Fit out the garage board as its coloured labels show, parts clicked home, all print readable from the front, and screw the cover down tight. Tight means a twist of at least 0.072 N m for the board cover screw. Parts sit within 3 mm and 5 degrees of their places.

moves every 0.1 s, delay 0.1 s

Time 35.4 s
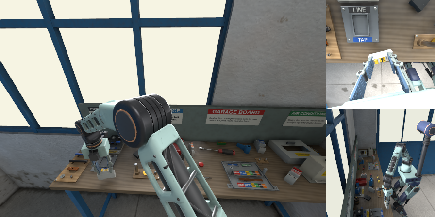C527 R424633347500600500598500521044e492528299

R516440500500494500500
R532449501499490500500
R548464502499489500500
R559478502499488499500
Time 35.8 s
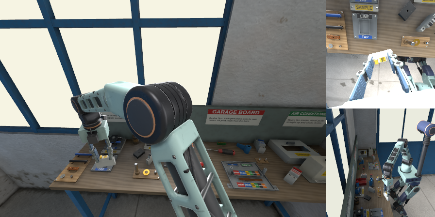C527 R434609347499600500595501531044e504519292

R565491502500488499500
R565498502500489499500
R566500502499489499500
R566500503499488499500
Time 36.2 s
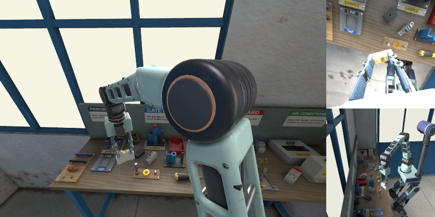C527 R461606348499600500588501547044e519511282

R566500502500488499500
R565500502500489499500
R565500502500489499500
R564500502499488499500
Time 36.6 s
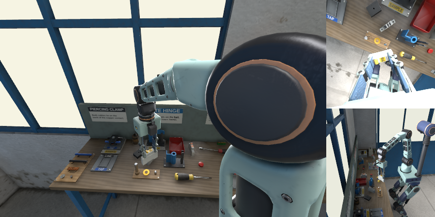C527 R490606349499600500579501562044e528507272

R564500502500488499500
R565500503500488499500
R566499503500488499500
R565500502500488499500
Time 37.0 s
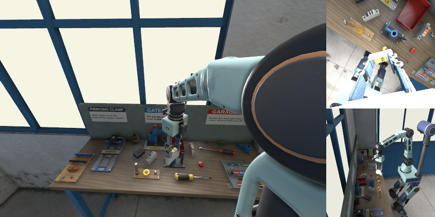C527 R519606351499600500566500575044e532506268

R564500502500489499500
R566499503500489499500
R566499503500488499500
R565500503500488499500
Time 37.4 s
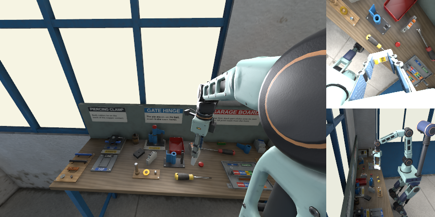C527 R544605352499600500554500584044e535507268

R564500503500488499500
R565500503500488499500
R565499503500488499500
R565500503501488499500
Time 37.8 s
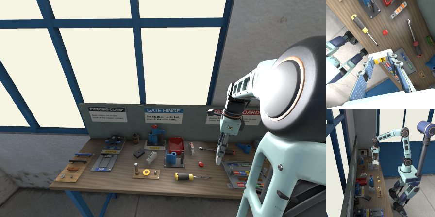C527 R576606353499600499536501593044e542509278

R565503503501488499500
R563508502500489499500
R560519502500489499500
R553531503500488499500
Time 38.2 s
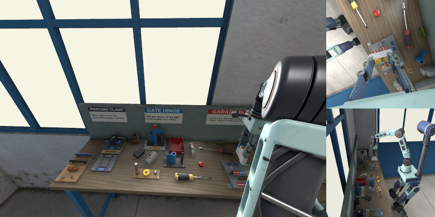C527 R604608354499600499520501598044e553514290

R537541503501489499500
R519543502501490499500
R507529500
R501512501
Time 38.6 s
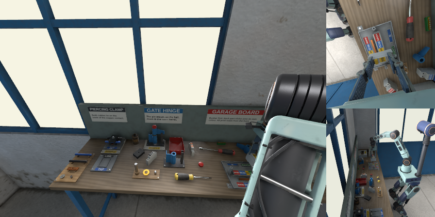C527 R619625354500600500504500600044e561520297

hold
hold
hold
hold
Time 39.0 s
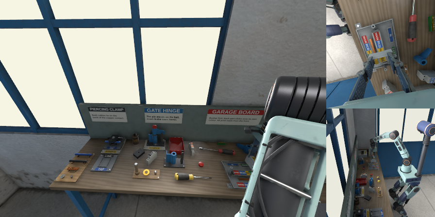C527 R619626354500600500504500600044e561520297

R500511500
R501522500501499501500
R501526500
R501521500
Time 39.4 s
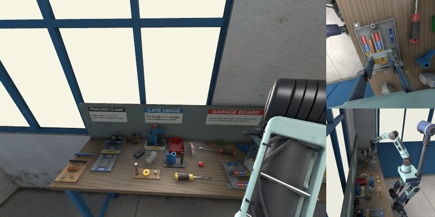C528 R619634354499600501503499600044e563522299

R500515500
R500507501
R500502500
hold
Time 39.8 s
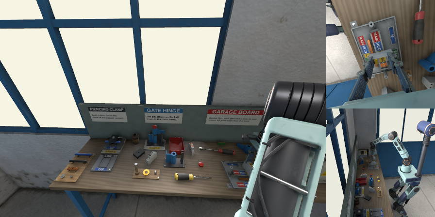C527 R619638355499600501503499600044e565524300

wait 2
R500499500500501500500
R500500500
R500503500
R500505500
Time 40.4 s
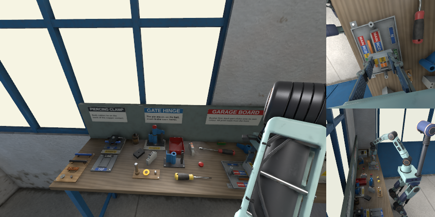C527 R619638355499600501504499600044e565524300

hold
hold
hold
R500504500
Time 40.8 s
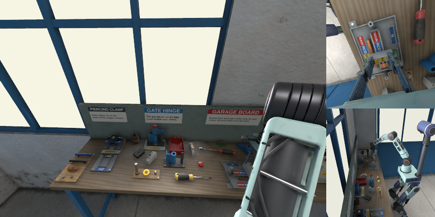C527 R619640355499600501504499600044e565524301

R500509500
R500515500
R500521500
R500522500
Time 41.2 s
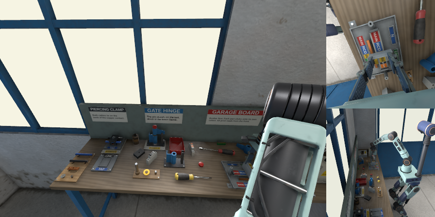C527 R620640355500600501504499600044e566525302

hold
hold
R500510500
R500500500
R500498500
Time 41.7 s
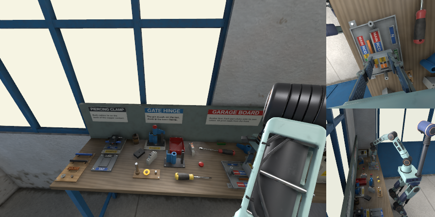C527 R619640355500600501504499600044e565524301

R500497500
hold
hold
R500498500499501500510
R500498500499501500509
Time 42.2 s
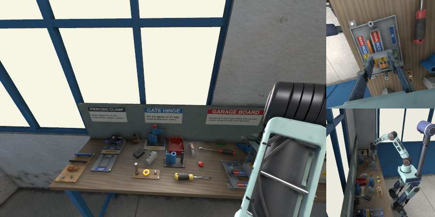C528 R619640354500600501504499600044e565524300

hold
hold
hold
hold
R500476500500500500516
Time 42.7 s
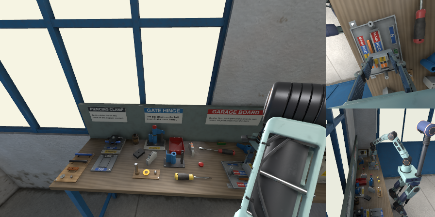C527 R619640354500600500505500600053e565524301

R500453500
R499442500
R500449500
R500468500
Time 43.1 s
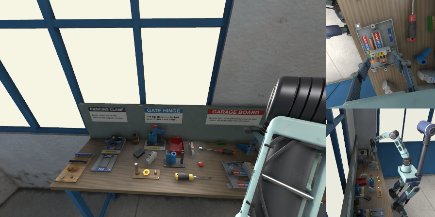C527 R619623355500600501505499600069e561520296

R500489499
hold
hold
R500500500
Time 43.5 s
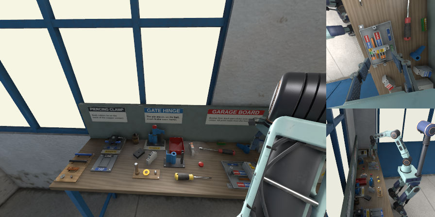C527 R619615354500600500505500600069e560518294

B500497500
B500493500
B499488500
B499483500
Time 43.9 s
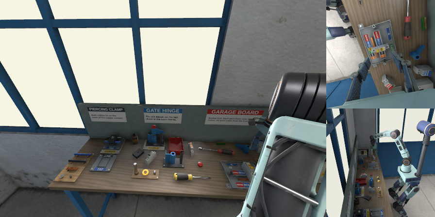C528 R619615354500600500505500600069e560518294

B499478500
B499474500
B498471500
B498468500
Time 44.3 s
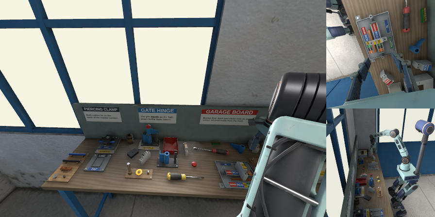C528 R619615354500600500505500600069e558518294

B498466500
B498465500
B498464500
B498463500
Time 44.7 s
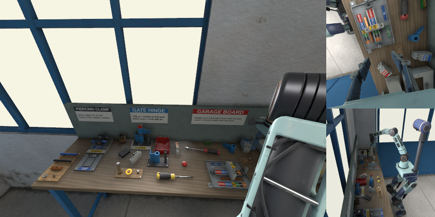C527 R619615354500600500505500600069e560518294

B498463500
B498464500
B498466500
B498469500
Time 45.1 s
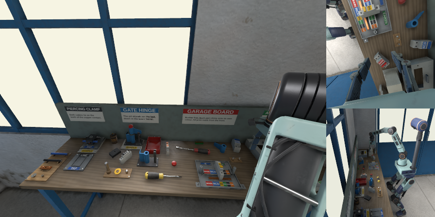C527 R619615354500600500505500600069e558518294

B498473500
B499476500
B499480501
B499485501
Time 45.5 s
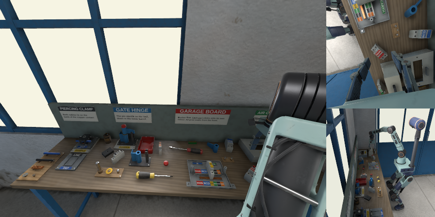C527 R619615354500600500505500600069e559518294

B499490500
B500494499
hold
hold
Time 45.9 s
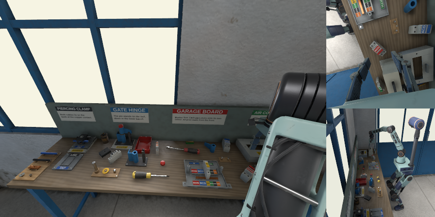C527 R619615354500600500505500600069e560518294

hold
hold
hold
R483500514502510500500
R465501529503520500500
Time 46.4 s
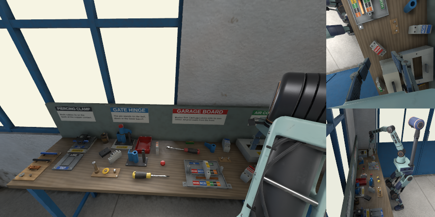C527 R618615355500600501507499600069e559518294

R453501537503525501500
R452501539504527501500
R451501540505528502500
R451502540505528503500
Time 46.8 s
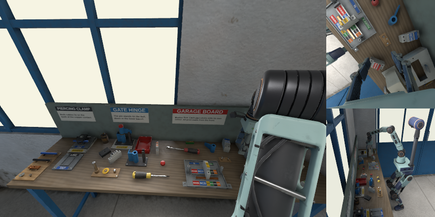C527 R598616371500600506543494590069e550517297

R451502540505528503500
R451501540505528503500
R452501539504527504500
R451502540505527504500
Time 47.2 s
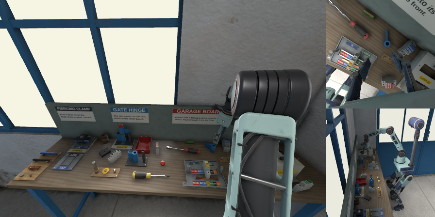C527 R577616389500599513577491564069e542519303

R453508539505527505500
R454514537505528506500
R461530530505528506500
R468543522505527506500e479514518
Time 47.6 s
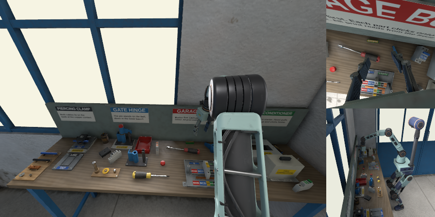C527 R556621405500598520596495527069e534525311

R483548513504520504500
R494545508503512503500
R501529504
R501513500
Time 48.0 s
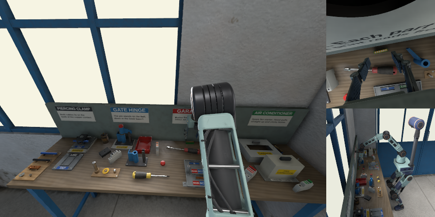C528 R550639410500597524600500502069e530530317

R500502500500500500500
hold
R501500500
hold
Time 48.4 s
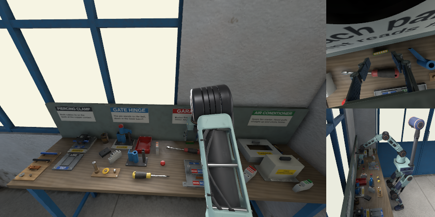C527 R550642410500597524600500501069e530531319

R500502501
R500512507
R501523512
R501526510
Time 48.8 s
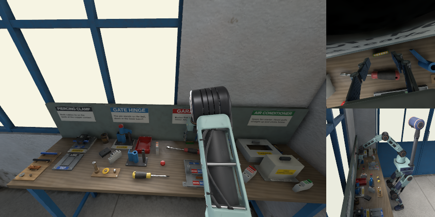C527 R550645412500597524600500501069e530533320

R500522504
R499513500
hold
R501500500501500500500
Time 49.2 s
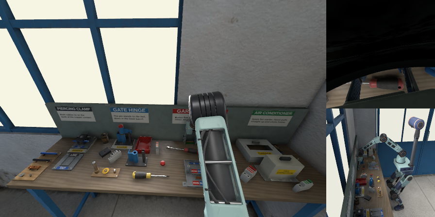C527 R550653414500597524600500501069e531538325

R500499499501500500479
hold
hold
hold
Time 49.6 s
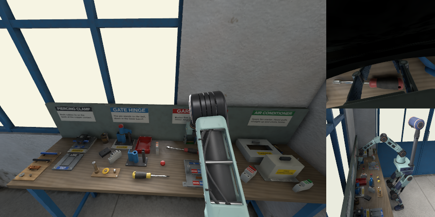C527 R550653414500597525600500501059e531537325

hold
hold
hold
hold
R501484501
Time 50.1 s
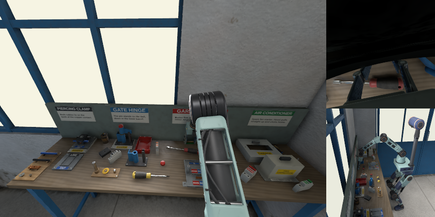C527 R550653414499597525600500501058e531537325

R501466500
R500451499499503500500
R499448497498508502500
R500456491496521505500
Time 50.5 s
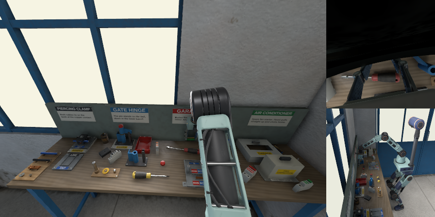C527 R550637414500597524600501498058e530531318

R502468483494533508500
R504476483494539508500
R506479484493541507500
R509482486493542506500
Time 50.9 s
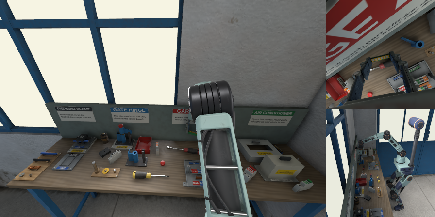C527 R551625408500598518590508457058e528528315

R510486487493542505500e492504503
R511490485493541504500e493505504
R511494483493541503500e495503503
R512496479494542502500e495501501
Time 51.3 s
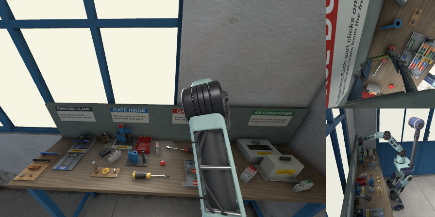C528 R556618401500600506540506409058e524529316

R512498476494541501500e494500499
R511499475493541501500
R512500475493542500500
R512502475493541498500
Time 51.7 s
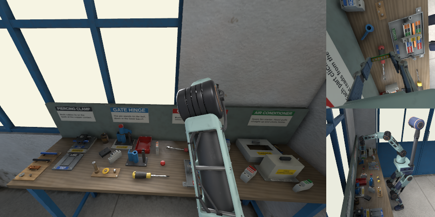C527 R561617391499600497479497402058e522529315

R512504475493541497500
R511506476493541496500
R511510477493541495500
R509514480493541494500
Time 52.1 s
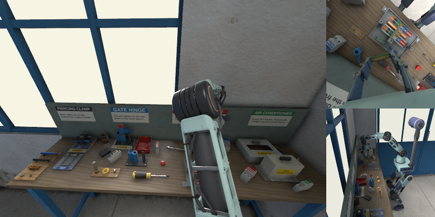C527 R566619380499599488425491434058e519531317

R507518484493540493500e489518515
R505521489493540492500e488523519
R503521494493538492500
R502515497496524495500
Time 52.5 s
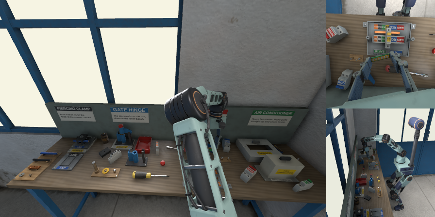C527 R569626374499598479402496482058e515537322

R501507499
hold
R500501500
R500501500500500500500
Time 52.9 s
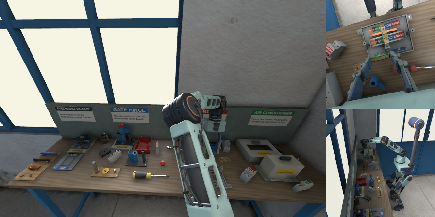C527 R569630373499597476400500503058e514541325

hold
R500503499
R501519498
R501536498
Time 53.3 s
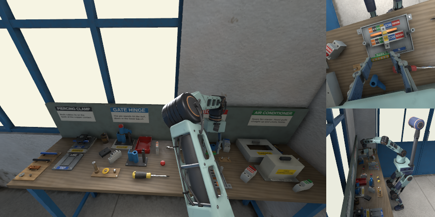C527 R569631373499597476400500503058e514541325

R501544499500501499500
R500540500
R500525501
R500510500
